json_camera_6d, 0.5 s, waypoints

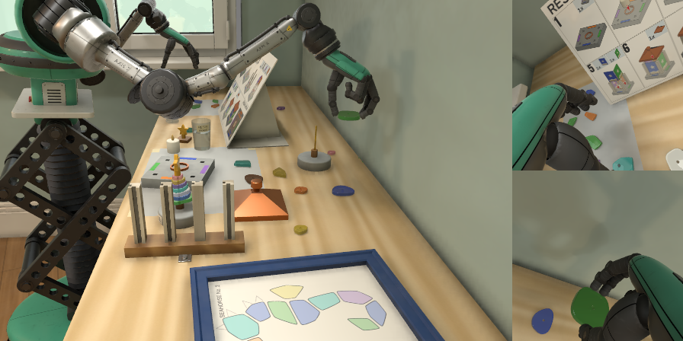R 206 -132 972, -1 92 39, 98 8 -16, 44, tips 15 17 124, 23 76 125, 6 77 125, -10 42 59, -21 40 54. L -273 -376 1574, -5 92 38, -94 9 -34, 96, tips 15 12 123, 21 -106 124, 4 -106 125, -13 -107 122, -28 -104 102. Base. Camera 1268, 0 -92 -40
{"right": {"position": [0.206, -0.132, 0.972], "rotation": [0.177, -0.379, 0.908, 0.984, 0.076, -0.160], "gripper": 0.044, "thumb": [0.015, 0.017, 0.124], "index": [0.023, 0.076, 0.125], "middle": [0.006, 0.077, 0.125], "ring": [-0.010, 0.042, 0.059], "little": [-0.021, 0.040, 0.054]}, "left": {"position": [-0.273, -0.376, 1.574], "rotation": [0.346, 0.374, -0.861, -0.937, 0.089, -0.338], "gripper": 0.096, "thumb": [0.015, 0.012, 0.123], "index": [0.021, -0.106, 0.124], "middle": [0.004, -0.106, 0.125], "ring": [-0.013, -0.107, 0.122], "little": [-0.028, -0.104, 0.102]}, "base": [0.000, 0.000, 0.000]}

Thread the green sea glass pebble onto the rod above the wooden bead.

{"right": {"position": [0.174, -0.160, 1.079], "rotation": [-0.185, -0.386, 0.904, 0.983, -0.062, 0.174], "gripper": 0.030, "thumb": [0.015, 0.023, 0.124], "index": [0.023, 0.073, 0.124], "middle": [0.006, 0.074, 0.124], "ring": [-0.010, 0.040, 0.061], "little": [-0.021, 0.040, 0.055]}, "left": {"position": [-0.273, -0.376, 1.574], "rotation": [0.346, 0.374, -0.861, -0.937, 0.089, -0.338], "gripper": 0.096, "thumb": [0.015, 0.012, 0.123], "index": [0.021, -0.106, 0.124], "middle": [0.004, -0.106, 0.125], "ring": [-0.013, -0.107, 0.122], "little": [-0.028, -0.104, 0.102]}, "base": [0.000, 0.000, 0.001]}
